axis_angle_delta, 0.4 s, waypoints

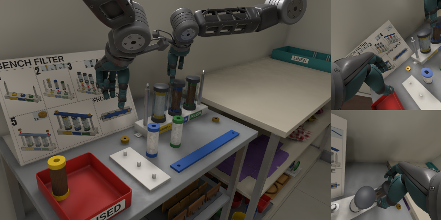R 261 -22 199, 1 0 -100, 70 -71 1, 70, tips 15 5 124, 24 89 125, 7 89 125, -10 41 66. L 176 283 217, 0 -1 -100, -98 18 0, 54, tips 15 -13 125, 24 -81 126, 6 -81 126, -10 -40 66. Base. Camera -324 630 487, 61 -66 -44, -70 -71 9

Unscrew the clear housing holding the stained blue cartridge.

right position: 0.1 -3.4 -0.4; rotation: -0.01 0.00 -1.00 28.4; gripper: 7.0; thumb: 0.0 0.0 0.0; index: 0.0 0.0 0.0; middle: 0.0 0.0 0.0; ring: 0.0 0.0 0.0
left position: 0.0 0.0 0.0; gripper: 5.4; thumb: 0.0 0.0 0.0; index: 0.0 0.0 0.0; middle: 0.0 0.0 0.0; ring: 0.0 0.0 0.0
base: 0.0 0.0 0.0
